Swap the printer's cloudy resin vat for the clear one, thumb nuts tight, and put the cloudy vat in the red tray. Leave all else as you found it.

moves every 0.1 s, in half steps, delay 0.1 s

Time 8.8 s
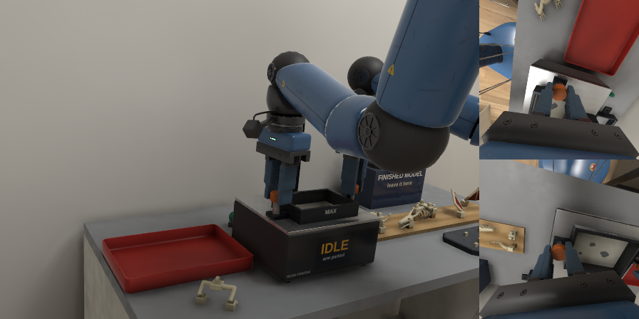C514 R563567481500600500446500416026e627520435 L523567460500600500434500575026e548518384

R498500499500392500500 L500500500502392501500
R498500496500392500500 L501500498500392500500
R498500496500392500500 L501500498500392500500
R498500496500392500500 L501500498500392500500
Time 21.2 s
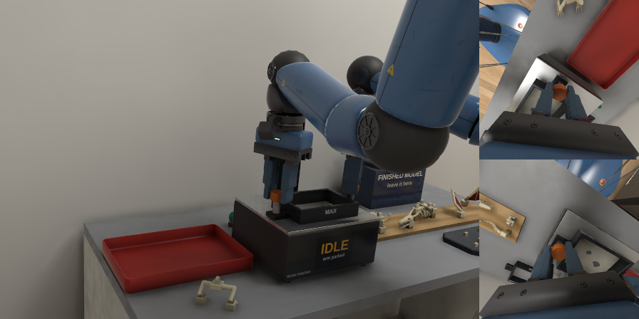C514 R563566481500600500473500404026e627520435 L523566460500600500415500552026e548518385

R499498502500390500500 L503500500500390500500
R499498502500392500500 L503500500500392500500
R499498502500392500500 L503500500500392500500
R499498502500390500500 L503500500500392500500
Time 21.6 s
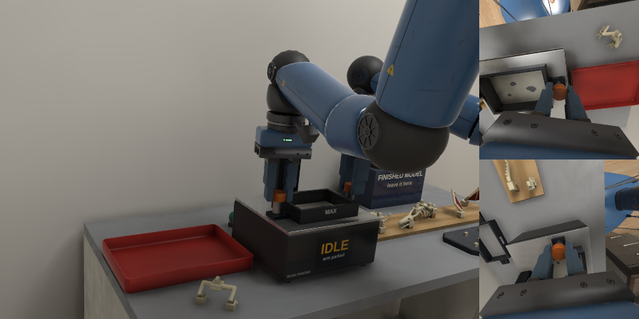C514 R563566481500600500552500415026e627520435 L523566460500600500404500473026e548518385

R499498502500392500500 L503500500500392500500
R499498502500392500500 L503500500500390500500
R499498502500390500500 L503500500500390500500
R499498502500392500500 L503500500500392500500
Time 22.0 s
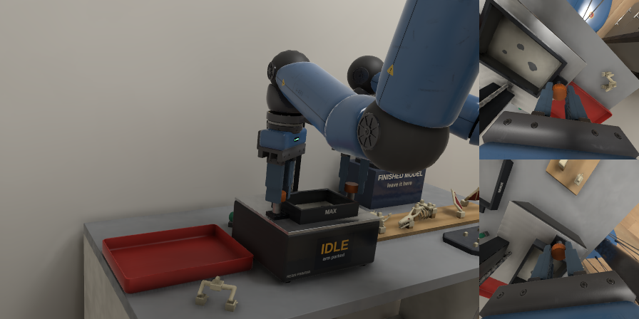C514 R563566481500600500598500480026e627520435 L523566460500600500455500411026e548518384

R499498502500392500500 L503500500500392500500
R499498502500398500514 L503500500500400500514
R500498500500438500500 L503500500500438500500
R500498500500478500500
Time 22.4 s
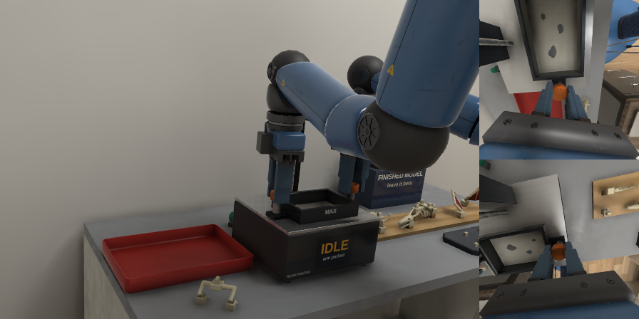C514 R563566481500600500585500553027e627520435 L523566460500600500527500404026e548518384

R500500500
hold
hold
hold
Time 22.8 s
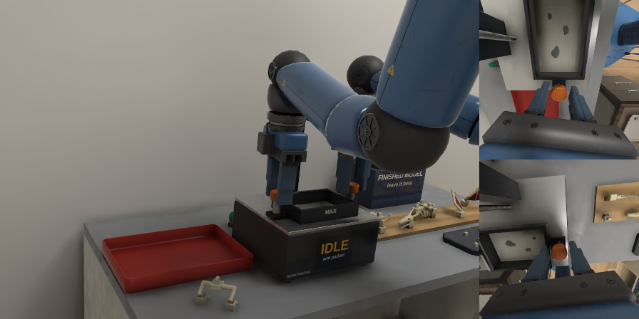C514 R562566481500600500583500556040e627520435 L523566460500600500531500405040e548518384

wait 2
R500500500500546500500 L500498500500544500500
R500500500500592500500 L500498500500590500500
R500500500500606500500 L500500500500606500500
R500498500500606500500 L500500500500608500500
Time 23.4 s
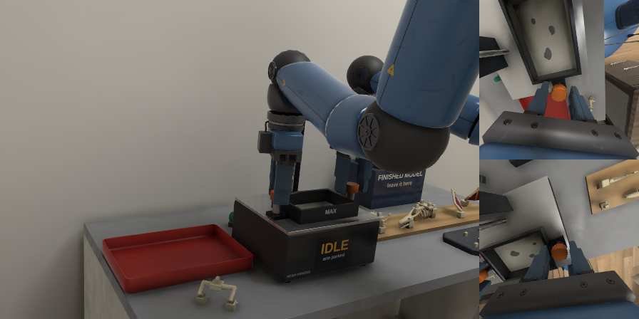C514 R562566481500600500599500515040e627520435 L523566460500600500487500401040e548518384

R500498500500608500500 L500500500500608500500
R500500500500608500500 L500498500500608500500
R501500498500608500500 L500498500500606500500
R501500498500608500500 L500500500500606500500
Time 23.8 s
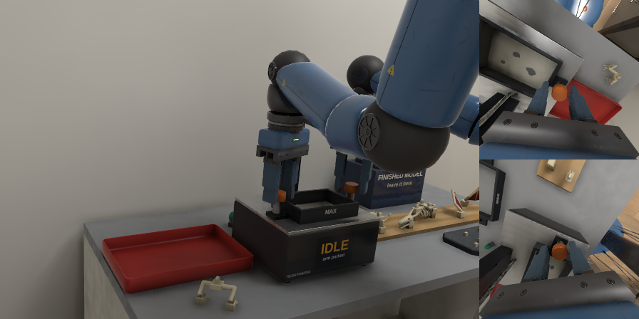C514 R562566481500600500584500446040e627520435 L523566460500600500425500434040e548518384

R500500500500606500500 L500500500500608500500
R500500500498606499500 L500500500500608500500
R500498500500608500500 L500500500500608500500
R500498500500608500500 L500500500502608501500
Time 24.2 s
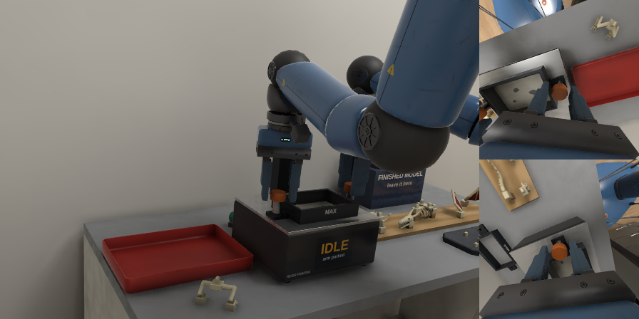C514 R562566481500600500518500402040e627520435 L523566460500600500400500510040e548518384

R500500500500608500500 L500498500502606501500
R500500500500608500500 L501498498500606500500
R500498500500608500500 L501500498499608502500
R500498500500606500500 L500500500499608502500
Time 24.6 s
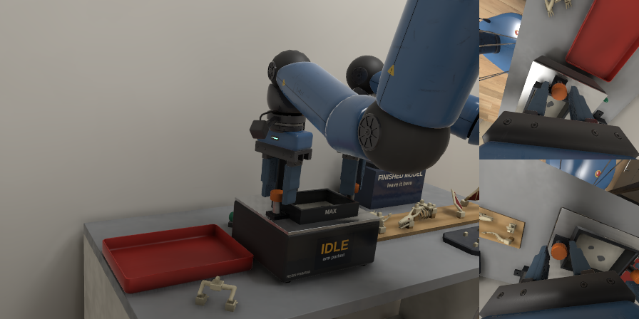C514 R562566481500600500432500426040e627520436 L523566460500600500447500585040e548518384

R500500500500606500500 L500500500500608500500
R500500500500608500500 L500498500500608500500
R501500498500608500500 L500500500500606500500
R501498498500608500500 L500500500500608500500
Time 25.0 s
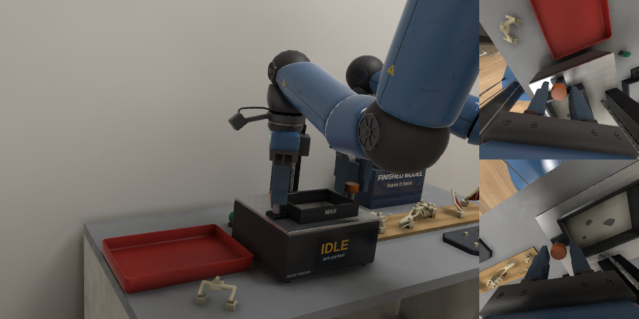C514 R562566481500600500400500500040e627520436 L523566460500600500527500596040e548518384

R500500500500606500500 L500500500500608500500
R500500500500600500500 L500498500500600500500
R500500500500562500500 L500498500500562500500
R500498500500522500500
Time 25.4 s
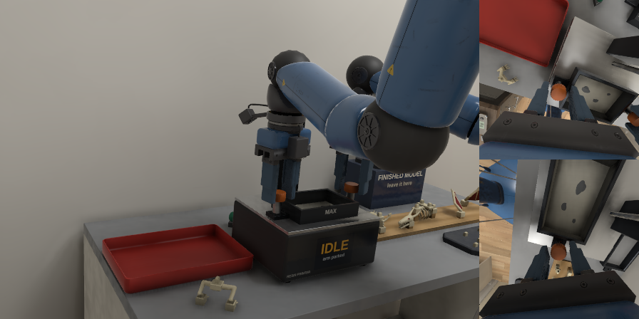C514 R562566481500600499423501564040e627520436 L523566460500600500583500556040e548518385

hold
R500500500500498500460 L501500498500500500460
hold
hold
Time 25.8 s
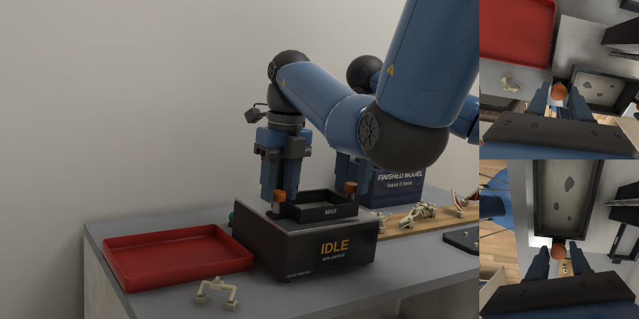C514 R562566481500600499429501571040e626520436 L523566460500600500587500549040e548518385

hold
hold
hold
hold
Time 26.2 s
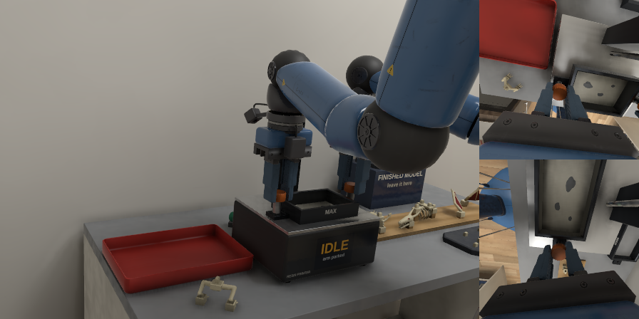C514 R563566481501600499429501570027e627520436 L523566460500600500587500549026e548518384

hold
R499498502502494501500 L502500501500492500500
R499498502502456501500 L502500501501454498500
R499498502502414501500 L502500501501414498500
R499498502502394501500 L502500501500396500500
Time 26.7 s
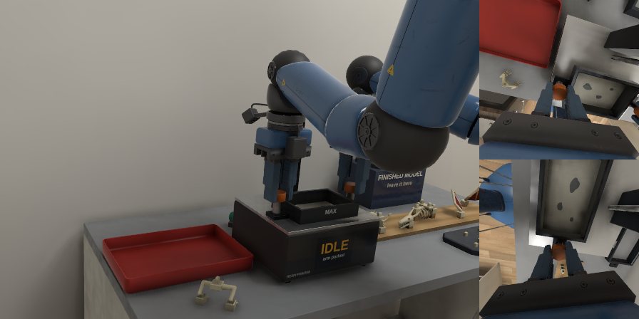C514 R563566481501600499415501552026e627520436 L523566460500600500573500568026e548518384

R499498502500392500500 L502500501500392500500
R499498502499392502500 L502500501500392500500
R499498502500392503500 L500500500500392500500
R499498502499392502500 L500500500500392500500
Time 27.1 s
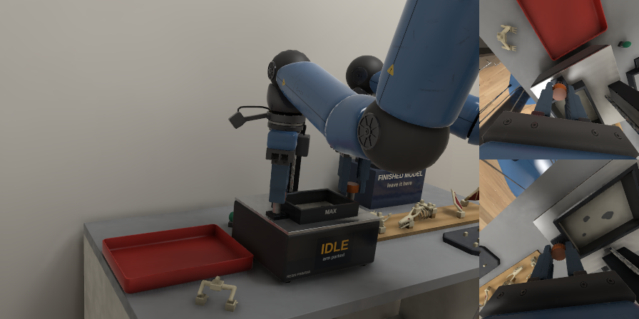C514 R563566481501600500402501483026e627520436 L523566460500600500511500599026e548518385

R499498502499392502500 L500500500500392500500
R499498502499392502500 L500500500500392500500
R499498502499394502500 L500500500500392500500
R499498502499394502500 L500500500500394500500
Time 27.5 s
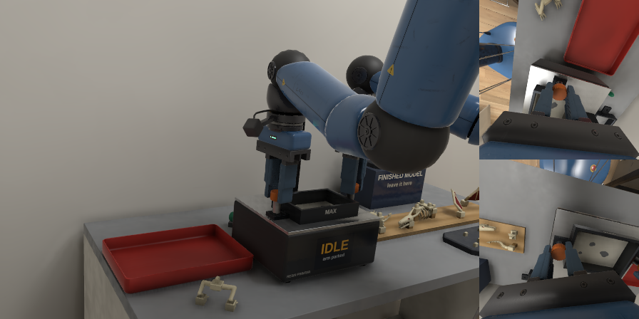C514 R563566481501600500446500416026e627520436 L523566460500600500434500575026e548518385

R499498502499392502500 L500500500500394500500
R499498502499392502500 L501500498500392500500
R499498502499392502500 L501500498500392500500
R499498502499392502500 L503500500500392500500
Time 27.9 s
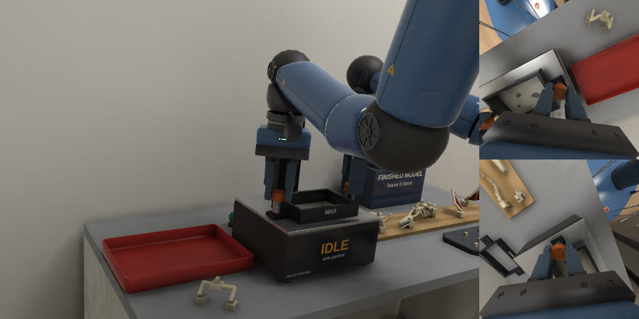C514 R563566481501600500524500403026e627520435 L523566460500600500400500504026e548518384

R499498502498392499500 L503500500500392500500
R497498500498392499500 L503500500500392500500
R497498500499392502500 L503500500500392500500
R497498500499392502500 L503500500500392500500
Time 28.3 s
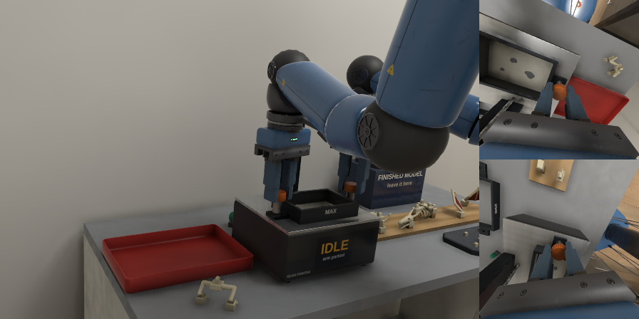C514 R563566481501600500588500452026e627520435 L523566460500600500430500429026e548518385

R500498500498392499500 L503500500500392500500
R500498500498392499500 L503500500500394500500
R500498500498400499514 L503500500500400500514
R500498500500438500500 L503500500500438500500
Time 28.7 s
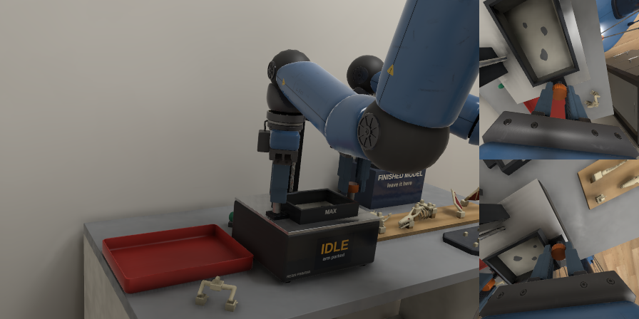C514 R563566481500600500595500531026e627520435 L523566460500600500504500400026e548518384

hold
L503500500500498500500
R500500500498500499500
hold
